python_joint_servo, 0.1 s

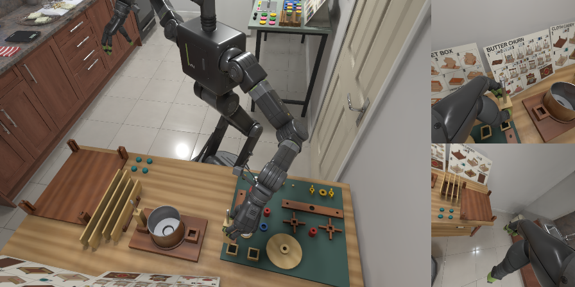R joints 40 115 -3 138 107 -72 44, 271 -317 437, 0 0 -100, 100 0 0, 96, tips 15 -12 123, 21 106 124, 4 106 125, -13 107 122, -28 104 102. L joints -2 58 29 86 69 -66 25, 436 586 219, 28 -41 -87, -82 -57 0, 20, tips 15 -27 124, 24 -62 126, 7 -63 125, -10 -43 56, -22 -42 51. Torso joints 372. Base. Camera 696 861 1042, -42 -52 -74, -74 67 -4
right.servo_j([0.702, 2.004, -0.058, 2.416, 1.871, -1.252, 0.772])
right.gripper.move(0.096)
right.move_thumb(0.015, -0.012, 0.123)
right.move_index(0.021, 0.106, 0.124)
right.move_middle(0.004, 0.106, 0.125)
right.move_ring(-0.013, 0.107, 0.122)
right.move_little(-0.028, 0.104, 0.102)
left.servo_j([-0.034, 1.017, 0.502, 1.504, 1.198, -1.151, 0.435])
left.gripper.move(0.020)
left.move_thumb(0.015, -0.027, 0.124)
left.move_index(0.024, -0.062, 0.126)
left.move_middle(0.007, -0.063, 0.125)
left.move_ring(-0.010, -0.043, 0.056)
left.move_little(-0.022, -0.042, 0.051)
torso.move(0.372)
base.move(0.000, 0.000, 0.000)

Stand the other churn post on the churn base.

right.servo_j([0.703, 2.004, -0.058, 2.415, 1.871, -1.253, 0.771])
left.servo_j([0.026, 1.001, 0.387, 1.596, 1.107, -1.133, 0.586])
left.gripper.move(0.005)
left.move_thumb(0.018, -0.054, 0.114)
left.move_index(0.022, -0.046, 0.120)
left.move_middle(0.006, -0.050, 0.119)
left.move_ring(-0.011, -0.043, 0.055)
left.move_little(-0.022, -0.042, 0.050)
